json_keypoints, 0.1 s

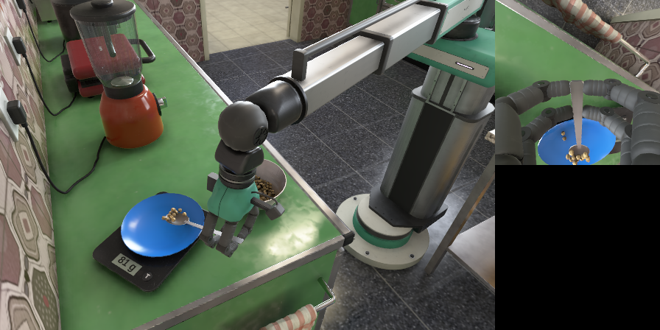R 1053 224 78, 15 1 -99, 89 43 14, 9, tips 18 -13 129, 18 12 129, -18 12 136, -18 -12 136. Camera 1241 569 598, -42 -63 -65, -83 56 0
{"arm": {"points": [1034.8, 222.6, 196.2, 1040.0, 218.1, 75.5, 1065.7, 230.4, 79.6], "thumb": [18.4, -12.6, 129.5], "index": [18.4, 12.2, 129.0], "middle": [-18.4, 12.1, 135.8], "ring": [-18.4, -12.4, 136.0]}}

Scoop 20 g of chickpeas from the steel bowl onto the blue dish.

{"arm": {"points": [1033.1, 206.9, 198.5, 1047.5, 219.0, 79.5, 1065.3, 226.6, 84.2], "thumb": [18.4, -8.1, 127.0], "index": [18.4, 5.0, 125.3], "middle": [-18.4, 1.8, 130.8], "ring": [-18.4, -1.9, 130.9]}}
